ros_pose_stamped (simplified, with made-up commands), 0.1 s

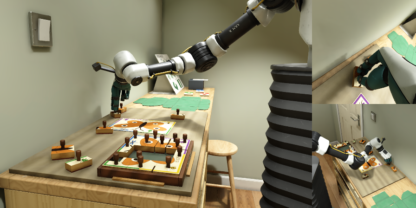R 289 -705 53, 6 -11 -99, -60 -80 5, 5, tips 15 34 125, 24 52 126, 6 56 126, -10 40 66, -22 39 60. Base. Camera 970 163 277, -72 -67 -19, -68 73 1
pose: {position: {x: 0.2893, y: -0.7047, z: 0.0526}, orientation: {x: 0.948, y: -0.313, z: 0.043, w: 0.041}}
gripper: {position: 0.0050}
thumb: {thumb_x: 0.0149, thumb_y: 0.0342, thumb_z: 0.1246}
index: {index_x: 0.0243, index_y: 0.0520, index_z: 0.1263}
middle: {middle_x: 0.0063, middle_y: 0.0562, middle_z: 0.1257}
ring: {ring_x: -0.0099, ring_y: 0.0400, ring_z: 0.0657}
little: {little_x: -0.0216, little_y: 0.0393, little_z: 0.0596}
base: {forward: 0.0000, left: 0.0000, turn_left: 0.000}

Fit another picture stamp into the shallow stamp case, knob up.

pose: {position: {x: 0.2893, y: -0.7047, z: 0.0525}, orientation: {x: 0.948, y: -0.313, z: 0.043, w: 0.041}}
gripper: {position: 0.0003}
thumb: {thumb_x: 0.0163, thumb_y: 0.0435, thumb_z: 0.1209}
index: {index_x: 0.0233, index_y: 0.0510, index_z: 0.1243}
middle: {middle_x: 0.0063, middle_y: 0.0522, middle_z: 0.1232}
ring: {ring_x: -0.0099, ring_y: 0.0400, ring_z: 0.0627}
little: {little_x: -0.0206, little_y: 0.0393, little_z: 0.0566}
